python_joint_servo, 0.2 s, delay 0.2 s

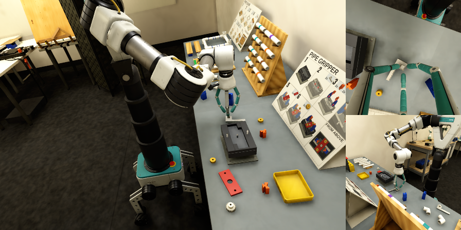R joints 52 44 -87 116 55 -81 -1, 442 -144 47, 0 0 -100, 26 97 0, 26, tips 0 -19 200, 16 10 200, -17 10 200. Torso joints 468. Base. Camera 251 -1018 740, -7 80 -59, 98 -6 -19
arm.servo_j([0.907, 0.776, -1.523, 2.026, 0.954, -1.414, -0.022])
arm.gripper.move(0.026)
arm.move_thumb(0.000, -0.019, 0.200)
arm.move_index(0.016, 0.010, 0.200)
arm.move_middle(-0.017, 0.010, 0.200)
torso.move(0.468)
base.move(0.000, 0.000, 0.000)

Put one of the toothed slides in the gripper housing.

arm.servo_j([0.901, 0.778, -1.526, 2.020, 0.945, -1.403, -0.030])
arm.move_thumb(0.000, -0.020, 0.200)
